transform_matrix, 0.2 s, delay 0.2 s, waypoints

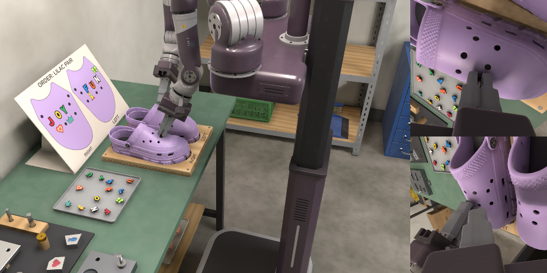R 365 -29 172, -2 71 -70, 4 -70 -71, 0. L 323 70 116, 39 23 -89, -89 -14 -43, 5. Base. Camera -174 1099 903, 26 -77 -58, -95 -31 -1
right matrix: 0.999 0.040 -0.023 0.365 0.045 -0.703 0.710 -0.029 0.012 -0.710 -0.704 0.172; gripper: 0.000
left matrix: 0.225 -0.891 0.393 0.323 -0.963 -0.143 0.227 0.070 -0.146 -0.430 -0.891 0.116; gripper: 0.005
base: 0.000 0.000 0.000

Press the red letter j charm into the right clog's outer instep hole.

right matrix: 0.999 0.039 -0.025 0.366 0.045 -0.704 0.708 -0.028 0.010 -0.709 -0.705 0.171
left matrix: 0.227 -0.883 0.411 0.329 -0.971 -0.175 0.159 0.076 -0.069 -0.435 -0.898 0.116; gripper: 0.007
base: 0.000 0.000 -0.001
